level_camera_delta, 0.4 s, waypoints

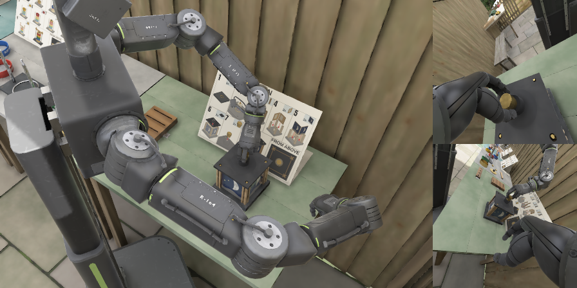R 284 965 549, 0 100 0, -44 0 90, 18, tips 12 17 105, 13 61 105, 5 36 62, -8 33 55, -18 33 50. L 98 1029 833, 0 100 2, 26 -2 96, 32, tips 12 -16 105, 20 -61 106, 5 -61 105, -8 -34 48, -18 -34 44. Base. Camera 2020, 1 76 65, 100 -1 0

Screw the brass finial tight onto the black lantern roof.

R500500499500500500499t500500500i500500500m500500500l500500500 L499498498498415499504t501501500i500498499m500499500r500500505l500501504 B500500500
